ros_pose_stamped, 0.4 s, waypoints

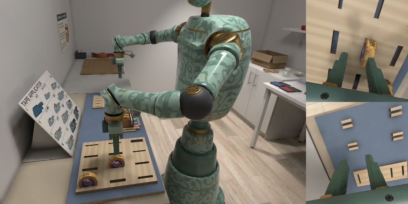R 430 -364 176, -1 -1 -100, -4 100 -1, 30. L 463 292 103, 0 0 -100, -5 100 0, 33. Base. Camera 448 948 602, -17 -89 -43, -99 17 4
right_pose: {position: {x: 0.4303, y: -0.3640, z: 0.1756}, orientation: {x: 0.019, y: -1.000, z: 0.003, w: 0.005}}
right_gripper: {position: 0.0300}
left_pose: {position: {x: 0.4630, y: 0.2920, z: 0.1033}, orientation: {x: 0.027, y: -1.000, z: -0.002, w: 0.001}}
left_gripper: {position: 0.0328}
base: {forward: 0.0000, left: 0.0000, turn_left: 0.000}

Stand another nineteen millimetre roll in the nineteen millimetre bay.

right_pose: {position: {x: 0.4299, y: -0.3646, z: 0.1752}, orientation: {x: 0.023, y: -1.000, z: 0.002, w: 0.007}}
left_pose: {position: {x: 0.4650, y: 0.3160, z: 0.0993}, orientation: {x: 0.022, y: -1.000, z: -0.003, w: 0.000}}
base: {forward: 0.0001, left: 0.0000, turn_left: 0.000}
